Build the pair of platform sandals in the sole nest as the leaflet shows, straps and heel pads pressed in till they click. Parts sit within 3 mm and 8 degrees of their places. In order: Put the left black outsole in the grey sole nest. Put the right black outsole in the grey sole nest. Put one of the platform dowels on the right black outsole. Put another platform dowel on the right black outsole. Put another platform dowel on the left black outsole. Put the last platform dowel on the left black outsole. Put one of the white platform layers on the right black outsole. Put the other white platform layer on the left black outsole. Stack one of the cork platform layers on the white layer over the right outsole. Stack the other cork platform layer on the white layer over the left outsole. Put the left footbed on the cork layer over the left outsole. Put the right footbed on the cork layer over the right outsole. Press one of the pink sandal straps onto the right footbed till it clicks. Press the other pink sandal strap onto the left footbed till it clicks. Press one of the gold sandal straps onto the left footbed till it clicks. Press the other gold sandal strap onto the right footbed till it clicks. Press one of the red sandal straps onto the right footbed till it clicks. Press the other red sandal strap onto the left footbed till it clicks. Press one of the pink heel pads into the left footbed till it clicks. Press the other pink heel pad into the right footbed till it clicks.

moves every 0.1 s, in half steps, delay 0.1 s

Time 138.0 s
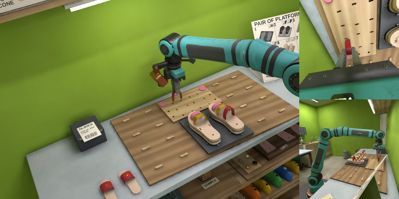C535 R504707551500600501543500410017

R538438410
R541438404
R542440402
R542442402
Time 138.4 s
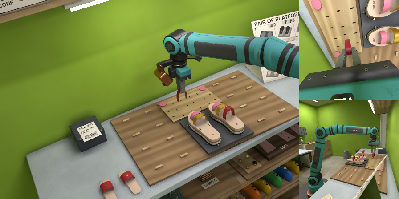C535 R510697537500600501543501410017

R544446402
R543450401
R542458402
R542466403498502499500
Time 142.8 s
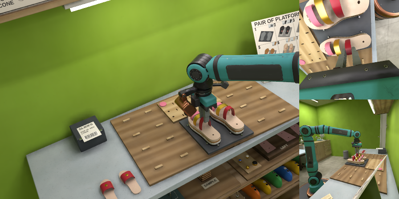C535 R527704495501600500542500409017

hold
R503484499
R503472499
R500466500
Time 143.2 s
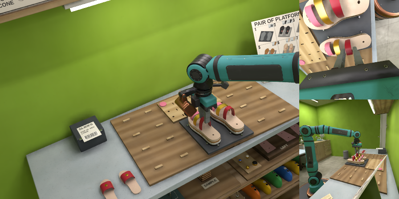C535 R527704494501600500542500409024

R499468502
R491478515
R478486534500500500528
R454496565
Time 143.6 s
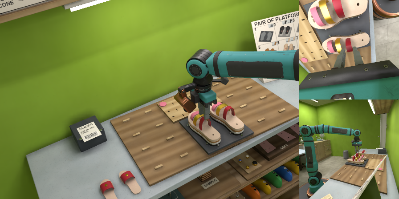C535 R527699495501600500542500409024

R436506591
R423518610
R418528619499500502500
R417538618
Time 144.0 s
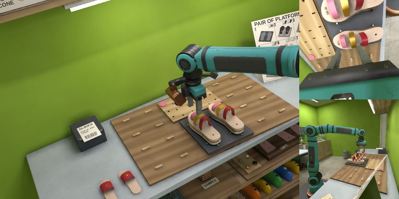C535 R518700508501600500542499409052

R418544621
R417548618
R417550618502498501500
R420548615
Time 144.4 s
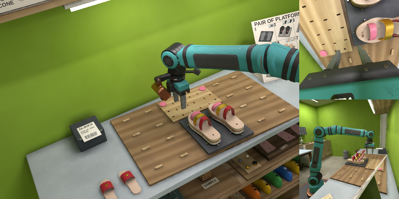C535 R504707527501600499542499409052

R423548608
R434542593
R449536575501500503500
R468526549
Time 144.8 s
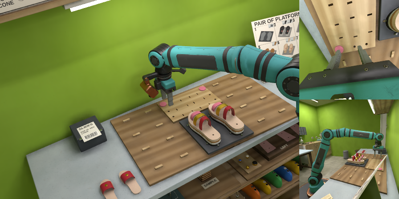C535 R491715545501600500543499410052

R483516527
hold
hold
hold
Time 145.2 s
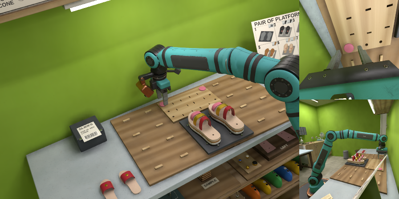C535 R487719552500600500543500410052

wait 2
R501506498
R501514498
R501520498
R501520498
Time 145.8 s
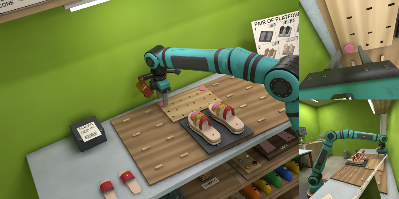C535 R486720552500600500543500410052

R501514498
R503510499
hold
R502500501500500500460
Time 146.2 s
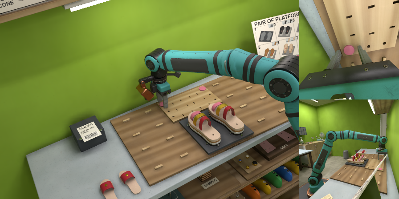C535 R486723552500600500543500410052

R500498500500500500460
R501498498500500500460
R501498498500500500467
hold
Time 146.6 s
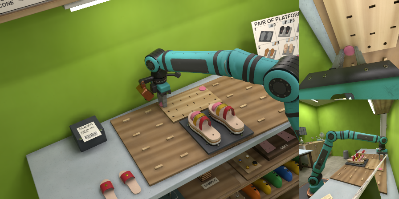C535 R486724552500600500543500410032

R503492499
R503486499
R503478499
R501470498
R501462498
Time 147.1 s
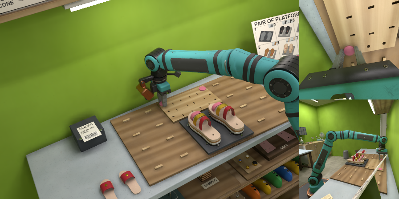C535 R486722552500600500543500410032

R502456496
R513452482
R527450462
R551446429
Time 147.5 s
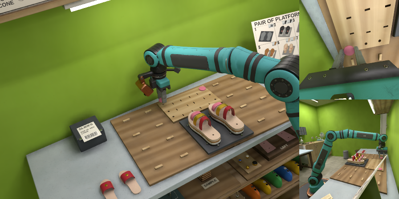C535 R487716551500600500543500410032

R570446398
R584446378
R590446370
R590450370
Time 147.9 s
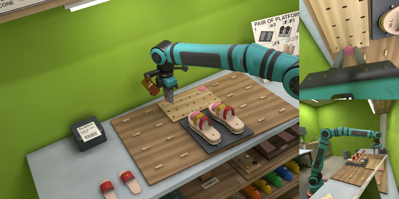C535 R496708537500600500543500410032

R591454368
R591458368
R591462368
R591470368
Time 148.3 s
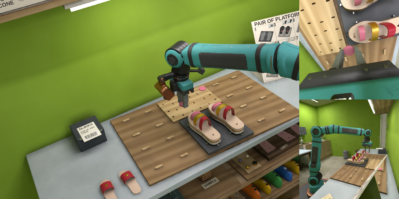C535 R511700516500600500543501410032

R590480370
R585494377
R577508388
R562530412
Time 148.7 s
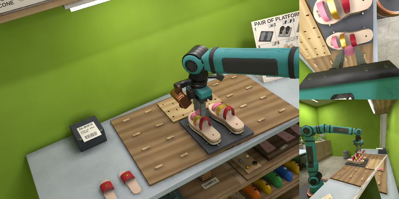C535 R525697495500600501543501410032

R545548437
R526562464
R512564484
R505548494
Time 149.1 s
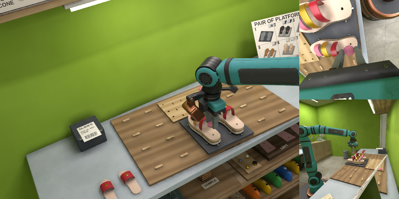C535 R533704483500600500543500410032

R503530499
hold
hold
hold
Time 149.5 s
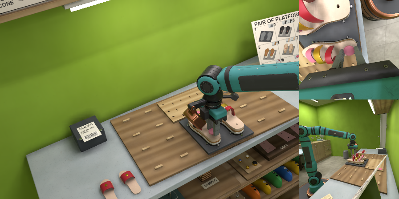C535 R534710483500600500543500410032

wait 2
R503502499
R503504499
R503510499
R503512499502500501500
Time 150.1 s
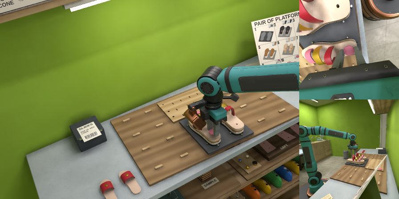C535 R534711483500600500543500410032

R501516498
R501518498
R501520498
R503520499
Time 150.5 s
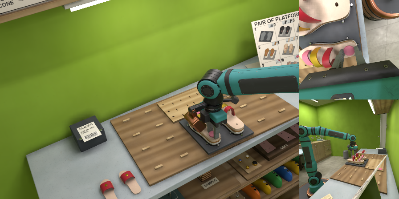C535 R534714482500600501543501410032

R503520499
hold
R503508499
R503498499
R503494499
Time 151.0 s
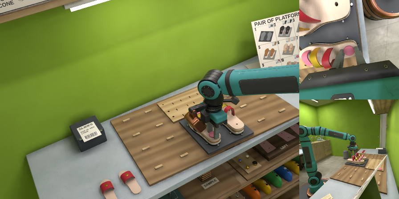C535 R534714483499600501543501410032

hold
R503492499
hold
hold
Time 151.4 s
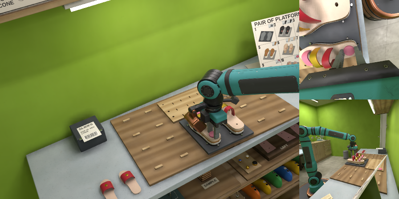C535 R534714483500600500543500410032

hold
R500498500
hold
hold
hold
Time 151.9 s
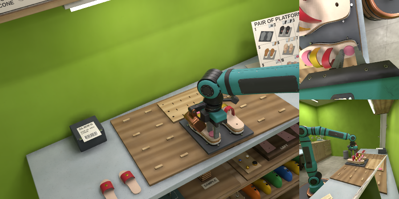C535 R534714483500600500543500410032

R503500499
R503504499
hold
R501502498500500500510
hold
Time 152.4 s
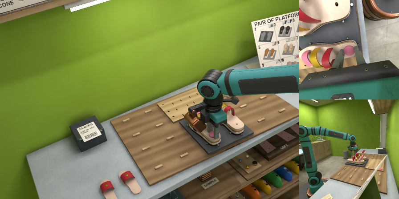C535 R534714483500600501543501410032

hold
hold
R503498499
R502488501
R503474499
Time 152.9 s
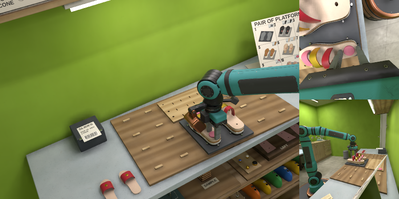C535 R534714483500600500543500410042

R501456498
R501444498
R501436498
R503436504500500500510
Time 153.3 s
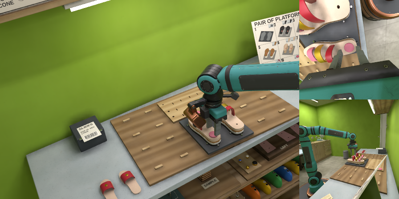C535 R534708482500600500543500410042

R502444523
R503456550
R502474594
R504490632
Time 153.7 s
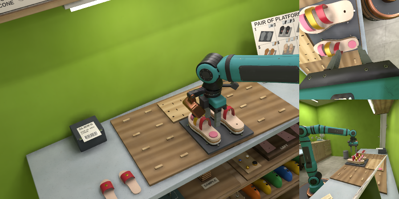C535 R534699487500600500543500410052

R504506659
R505518671
R506528673
R506534673
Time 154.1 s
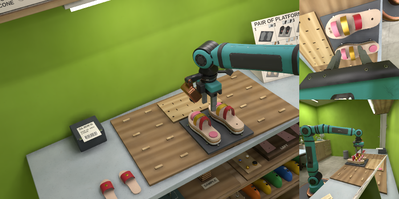C535 R534700512500600500543500410052

R505540675
R506544675
R506548675
R505548673
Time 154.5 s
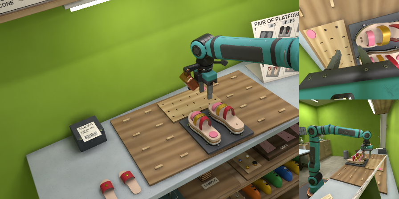C535 R535707541500600499543500410052

R504546664
R505544648
R504538617
R503534583
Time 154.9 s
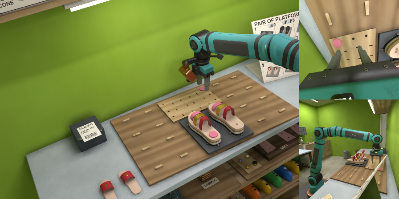C535 R535715567500600499543500410052

R500524547
R500514520
hold
R500500500
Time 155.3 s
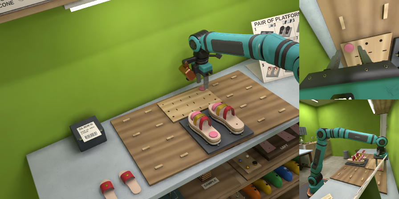C535 R535719575500600500543500410052

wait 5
R500498496
hold
hold
hold
R499504497
R499512497
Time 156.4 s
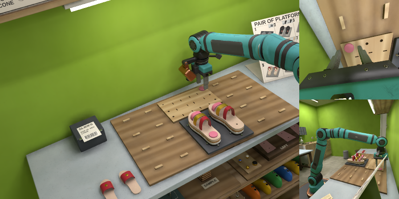C535 R535719575500600500543500410052

R499518497
R501520498
R501514498
R501508498
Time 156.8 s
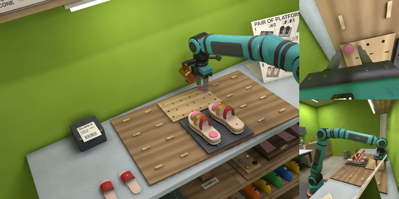C535 R535722575500600500543500410052

hold
R501500498500500500460
R501500498500500500460
R501498498500500500460
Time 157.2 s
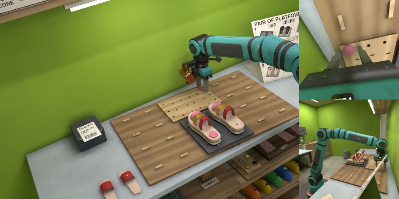C535 R535723575500600500543500410043

R499498497500500500490
R499496497500500500490
R499492497500500500490
R501488498
R501478498
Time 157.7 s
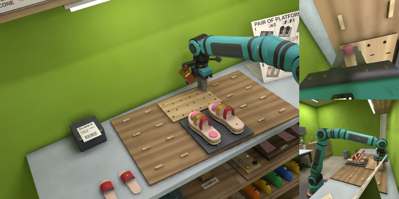C535 R535723575500600500543500410032

R502470496500498500500
R505460480500490500500
R512452461500478500500
R521444426500460500500
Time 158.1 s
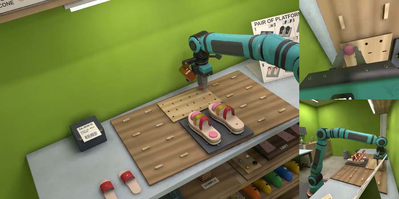C535 R535719574500600500545500411032

R530440396500444500500
R536436376500434500500
R538436370500430500500
R539438369500428500500
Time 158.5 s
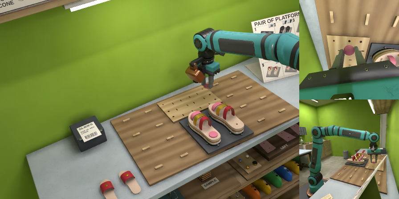C535 R540709558500600501570501429032

R540440366499426499500
R540444366499426498500
R539448365499426498500
R540456365497426499500
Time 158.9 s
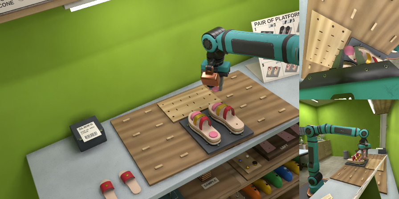C535 R546700536500600501593501463032

R540466366497426499500
R540480366498426500500
R539496369500428500500
R539520374500432500500
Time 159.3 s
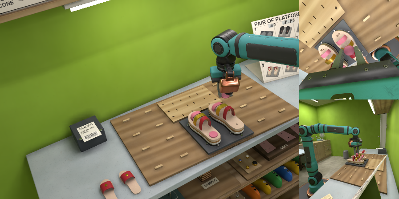C535 R553695515500600500600500504032

R535544387498438500500
R527572412498450500500
R518584437498464499500
R511570464
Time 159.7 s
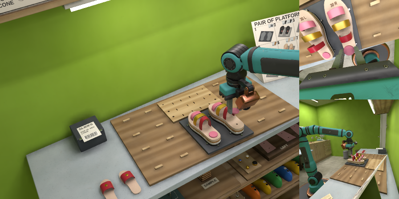C535 R558703498500600500593500537032

R506542481500490500500
R503518493
hold
R503500499500500500500
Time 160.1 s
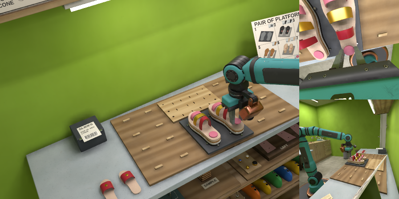C535 R559710494500600500590500543032

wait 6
R502502501
R502506501
R502510501
R503514499
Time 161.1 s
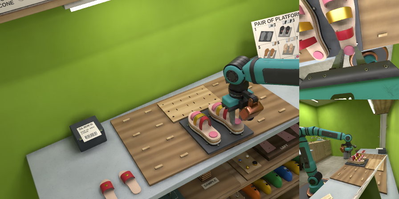C535 R559711495500600500590500543032

R503516499
R501518498
R501518498
R501518498
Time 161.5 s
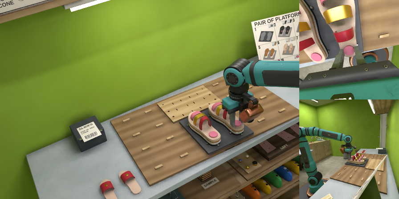C535 R559714495500600500590500543032

R501520498
hold
R501508498
R501496498
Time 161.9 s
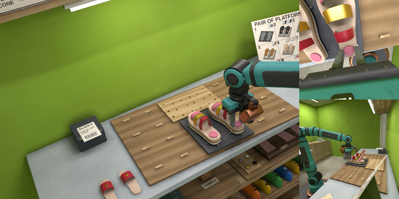C535 R559714495500600500590500543032

R501492498
hold
R503492499
hold
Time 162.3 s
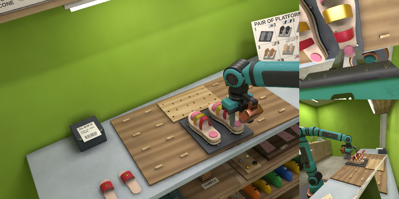C535 R559714495500600500590500543032

hold
hold
R501500498
R501504498
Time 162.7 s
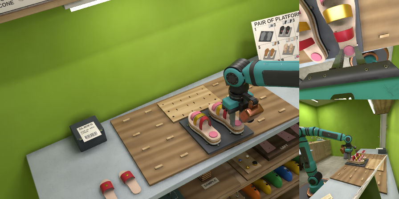C535 R559713495500600500590500543032

hold
R501502498500500500510
hold
hold
